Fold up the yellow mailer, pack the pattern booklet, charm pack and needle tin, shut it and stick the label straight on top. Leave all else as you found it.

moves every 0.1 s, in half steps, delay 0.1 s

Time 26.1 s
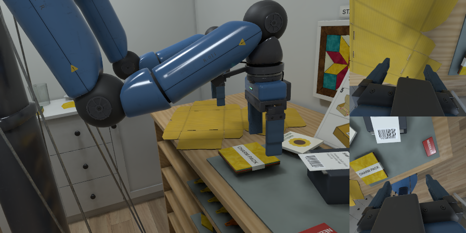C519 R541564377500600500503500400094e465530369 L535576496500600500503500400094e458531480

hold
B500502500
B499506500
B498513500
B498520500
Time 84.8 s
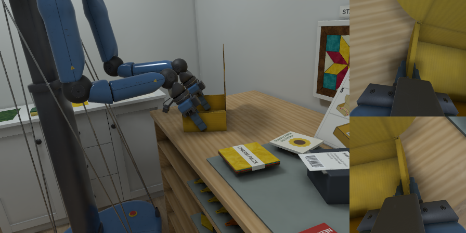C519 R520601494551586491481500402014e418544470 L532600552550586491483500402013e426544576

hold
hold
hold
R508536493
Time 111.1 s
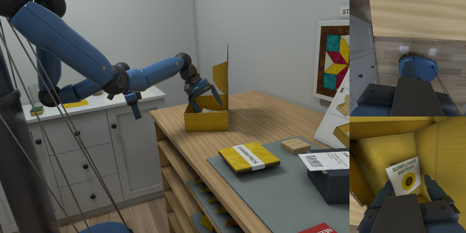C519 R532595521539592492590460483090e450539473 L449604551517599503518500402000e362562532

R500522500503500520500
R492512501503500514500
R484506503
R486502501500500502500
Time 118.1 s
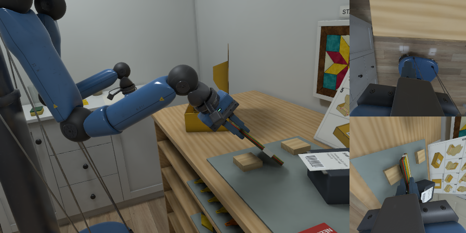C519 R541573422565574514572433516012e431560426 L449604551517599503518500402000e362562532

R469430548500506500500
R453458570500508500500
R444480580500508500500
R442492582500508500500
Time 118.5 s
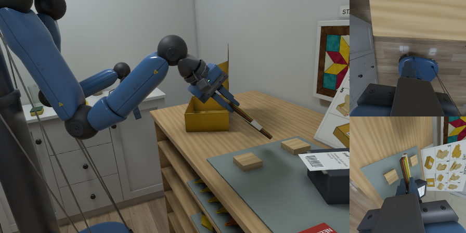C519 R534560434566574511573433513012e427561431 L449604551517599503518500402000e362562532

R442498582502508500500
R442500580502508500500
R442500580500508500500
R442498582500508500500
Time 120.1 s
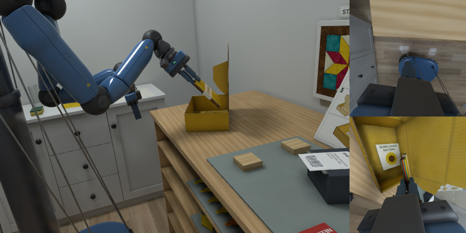C519 R521559513566574490574433489011e435550468 L449604551517599503518500402000e362562532

R526498550
R509498515
hold
R500498496500500498500
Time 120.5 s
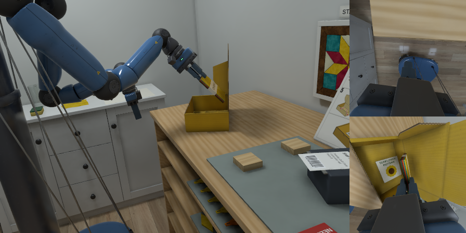C519 R526559522566575488573433486011e439545473 L449604551517599503518500402000e362562532

hold
hold
hold
hold
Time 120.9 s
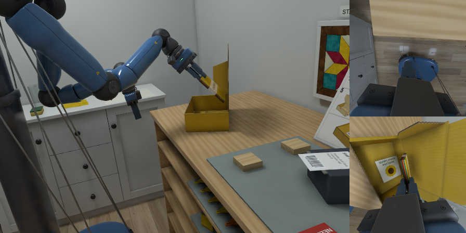C519 R526559522566574488573433486011e439545473 L449604551517599503518500402000e362562532

hold
R500496498
hold
hold
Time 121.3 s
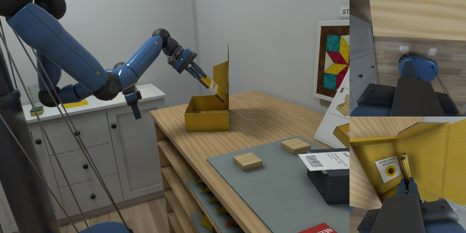C519 R526559522566574488573433486011e439545473 L449604551517599503518500402000e362562532

hold
R502536502
R506570502
R506578500
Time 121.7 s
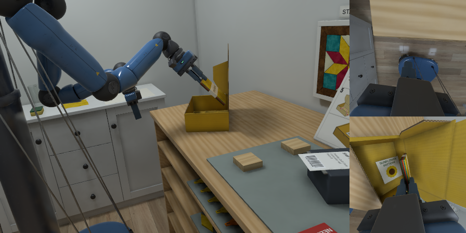C519 R527567522566574487573433487011e438546472 L449604551517599503518500402000e362562532

R506568500500500500515
R504556500500500500503
R504538500500500500518
R504520498
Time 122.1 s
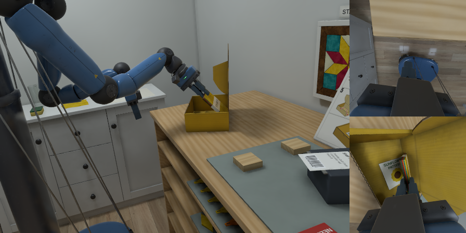C519 R528579522566574487573433487024e437548470 L449604551517599503518500402000e362562532

R504508498502500502520
R502506500503500508500
R502510500503500516539
R500514500504500522500
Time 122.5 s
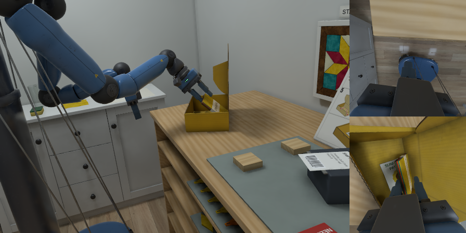C519 R529581522561578488577438485049e439547471 L449604551517599503518500402000e362562532

R498520500504500528525
R498528500506500530500
R496534500506500532513
R498536500506500532500
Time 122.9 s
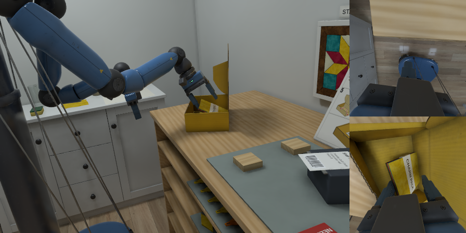C519 R528588522542590491589457483086e446542472 L449604551517599503518500402000e362562532

R498538500506498532504
R498542500506500532500
R498540500506500530500
R492528503506500522500
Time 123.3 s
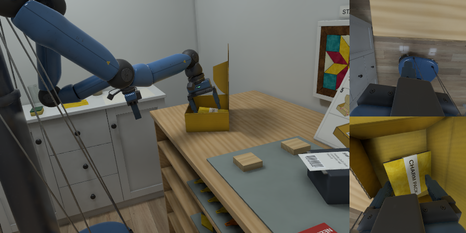C519 R528597522520598496596480482090e454534474 L449604551517599503518500402000e362562532

R486518501503500512500
R488508501500500506500
R494502500500500502500
hold
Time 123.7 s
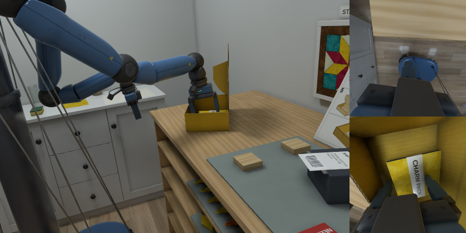C519 R526599522514599497597486482090e456533474 L449604551517599503518500402000e362562532

hold
R498478500
R494452500
R490432501
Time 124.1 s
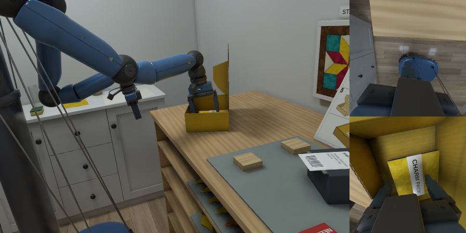C519 R525594522514599497597486482090e455534474 L449604551517599503518500402000e362562532

R488422501
R488416503
R490420503
R494450500
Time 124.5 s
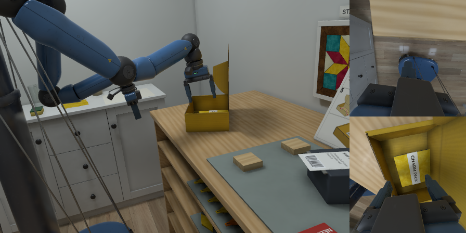C519 R523576523514599498597486482090e454534474 L449604551517599503518500402000e362562532

R498484500
hold
hold
B500499501
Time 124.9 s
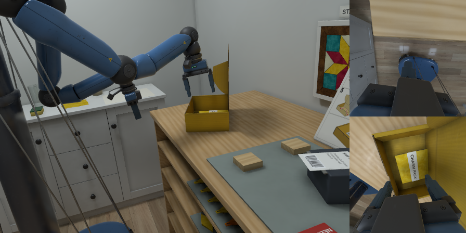C519 R523575523514599497597486482090e454534474 L449604551517599503518500402000e362562532

B501491510
B503476525
B505463538
B506459542
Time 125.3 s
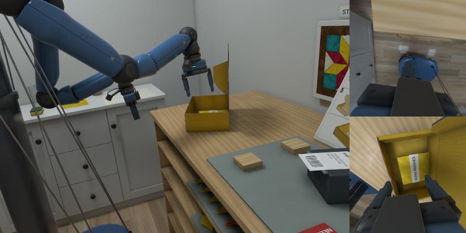C519 R522575526514599498598486489090e458534471 L446604548517599503525499403000e362562522

B505465537
B503478524
hold
hold
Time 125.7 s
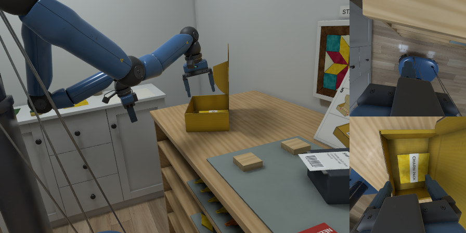C519 R523575524514599500599486496090e461534467 L445604541516599506532501405000e362562511

hold
hold
hold
hold
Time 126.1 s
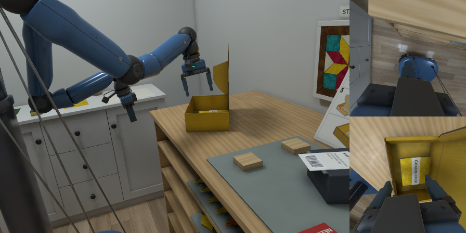C519 R521574526514599499599486496090e461534468 L444604543516599505532500405000e362562512

hold
hold
hold
hold
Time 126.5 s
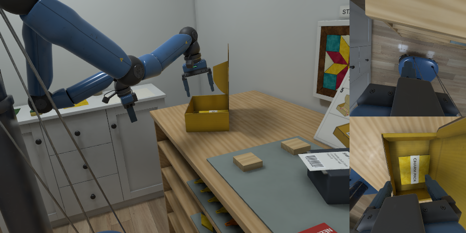C519 R522575525514599499599486496090e461534468 L445604543516599505532500405000e362562512

R495504452504510500478
R489508405506518500500
R484512387506522500500
R484510389506522498500
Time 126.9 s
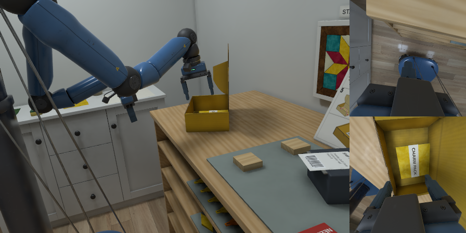C519 R520576510515599501598486484085e457545457 L445604543516599505532500405000e362562512

R486512391506522498500
R490512392506522500500
R500512394506522500500
R510512391506522500500
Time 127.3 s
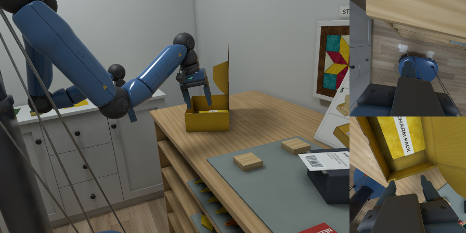C519 R518578486517598504593485467068e449555441 L444604543516599505532500405000e362562512

R516510393504522500500
R522510392504520500500
R529510396504520500500
R531510398506520498500
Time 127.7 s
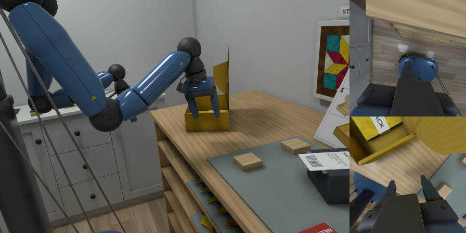C519 R523581462518598506587487452068e446558430 L445604543516599505532500405000e362562512

R533508397506520498500
R533508397504520500500
R531510398504520500500
R533510397506518498500
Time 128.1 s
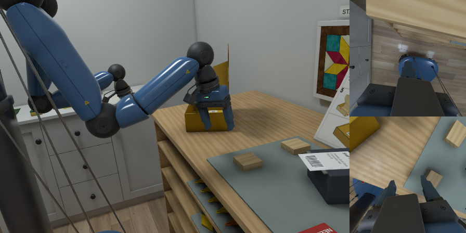C519 R530583439520598507579489439068e447559423 L445604543516599505532500405000e362562512

R533508397506518498500
R533508397504520498500
R531508398504520498500
R531508398504520498500
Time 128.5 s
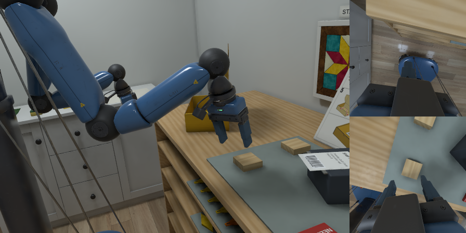C519 R537585416522597509569491428068e450558415 L445604543516599505532500405000e362562512

R533508397504520498500
R533508397506520500500
R533508397506520500500
R533508395504520498500
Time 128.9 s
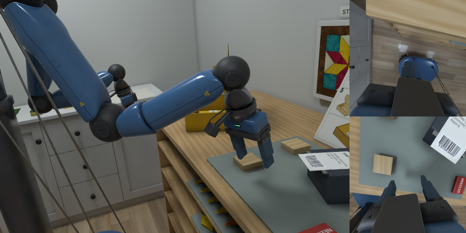C519 R545587393524597510557494418068e456554407 L445604543516599505532500405000e362562512

R531508398504518498500
R533506397504518498500
R533506397506520498500
R533508397506520498500
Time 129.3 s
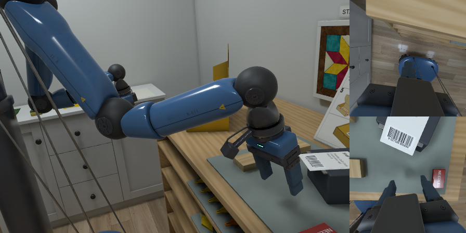C519 R552589370527596511544498410068e464548396 L445604543516599505532500405000e362562512

R533508395504520498500
R531506404504518498500
R518502443502512498500
hold
